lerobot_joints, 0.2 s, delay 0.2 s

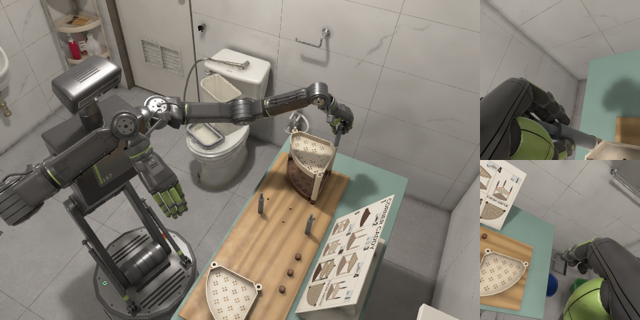R joints 133 21 -85 93 -84 97 -107, 426 -21 492, 0 0 -100, 100 0 0, 96, tips 15 -12 123, 21 106 124, 4 106 125, -13 107 122, -28 104 102. L joints 65 56 -10 50 20 -82 16, 503 718 263, -2 7 -100, -62 -79 -4, 13, tips 16 -33 124, 21 -61 125, 3 -60 125, -12 -55 121, -28 -58 109. Torso joints 430. Base. Camera 992 -341 1338, -46 48 -75, 72 70 0
{"right_j1.pos": 133.2, "right_j2.pos": 20.5, "right_j3.pos": -84.8, "right_j4.pos": 93.3, "right_j5.pos": -83.7, "right_j6.pos": 96.9, "right_j7.pos": -106.5, "right_grip.pos": 100, "right_thumb_x.pos": 14.9, "right_thumb_y.pos": -12.0, "right_thumb_z.pos": 123.1, "right_index_x.pos": 21.1, "right_index_y.pos": 105.6, "right_index_z.pos": 124.2, "right_middle_x.pos": 3.9, "right_middle_y.pos": 106.3, "right_middle_z.pos": 125.3, "right_ring_x.pos": -12.6, "right_ring_y.pos": 106.7, "right_ring_z.pos": 121.6, "right_little_x.pos": -28.2, "right_little_y.pos": 104.4, "right_little_z.pos": 102.2, "left_j1.pos": 64.7, "left_j2.pos": 56.1, "left_j3.pos": -9.6, "left_j4.pos": 49.9, "left_j5.pos": 19.7, "left_j6.pos": -82.3, "left_j7.pos": 15.8, "left_grip.pos": 14, "left_thumb_x.pos": 15.6, "left_thumb_y.pos": -32.5, "left_thumb_z.pos": 124.2, "left_index_x.pos": 21.3, "left_index_y.pos": -61.5, "left_index_z.pos": 124.7, "left_middle_x.pos": 3.3, "left_middle_y.pos": -59.6, "left_middle_z.pos": 124.9, "left_ring_x.pos": -12.4, "left_ring_y.pos": -55.5, "left_ring_z.pos": 121.4, "left_little_x.pos": -27.8, "left_little_y.pos": -57.8, "left_little_z.pos": 108.7, "t1.pos": 429.8, "forward.pos": 0.0, "left.pos": 0.0, "turn_left.pos": 0.0}

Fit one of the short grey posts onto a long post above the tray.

{"right_j1.pos": 133.1, "right_j2.pos": 20.5, "right_j3.pos": -84.8, "right_j4.pos": 93.3, "right_j5.pos": -83.7, "right_j6.pos": 96.9, "right_j7.pos": -106.5, "right_grip.pos": 100, "right_thumb_x.pos": 14.9, "right_thumb_y.pos": -12.0, "right_thumb_z.pos": 123.1, "right_index_x.pos": 21.1, "right_index_y.pos": 105.6, "right_index_z.pos": 124.3, "right_middle_x.pos": 3.9, "right_middle_y.pos": 106.3, "right_middle_z.pos": 125.3, "right_ring_x.pos": -12.6, "right_ring_y.pos": 106.7, "right_ring_z.pos": 121.6, "right_little_x.pos": -28.2, "right_little_y.pos": 104.3, "right_little_z.pos": 102.2, "left_j1.pos": 64.4, "left_j2.pos": 56.1, "left_j3.pos": -9.5, "left_j4.pos": 50.4, "left_j5.pos": 19.8, "left_j6.pos": -82.6, "left_j7.pos": 16.1, "left_grip.pos": 0, "left_thumb_x.pos": 14.7, "left_thumb_y.pos": -39.7, "left_thumb_z.pos": 122.2, "left_index_x.pos": 21.2, "left_index_y.pos": -58.3, "left_index_z.pos": 124.0, "left_middle_x.pos": 4.0, "left_middle_y.pos": -55.4, "left_middle_z.pos": 123.3, "left_ring_x.pos": -12.4, "left_ring_y.pos": -55.5, "left_ring_z.pos": 121.4, "left_little_x.pos": -27.7, "left_little_y.pos": -57.9, "left_little_z.pos": 108.7, "t1.pos": 429.8, "forward.pos": 0.0, "left.pos": 0.0, "turn_left.pos": 0.0}
